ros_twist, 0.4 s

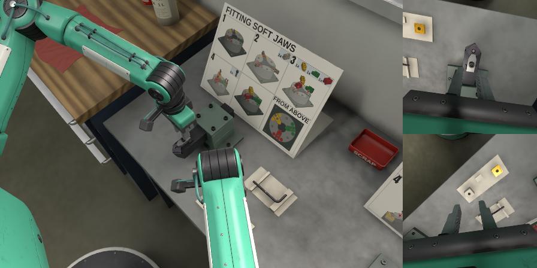R 575 -92 164, -1 0 -100, 28 96 0, 34. L 578 164 155, -1 0 -100, -22 97 0, 24. Base. Camera 485 -362 944, 14 52 -84, 88 -46 -13

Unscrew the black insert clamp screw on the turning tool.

right_twist: {linear: {x: 0.000, y: 0.000, z: 0.000}, angular: {x: 0.00, y: 0.00, z: 0.00}}
right_gripper: {position: 0.034}
left_twist: {linear: {x: -0.007, y: 0.006, z: -0.073}, angular: {x: -0.01, y: 0.00, z: -0.71}}
left_gripper: {position: 0.021}
cmd_vel: {linear: {x: 0.000, y: 0.000}, angular: {z: 0.000}}
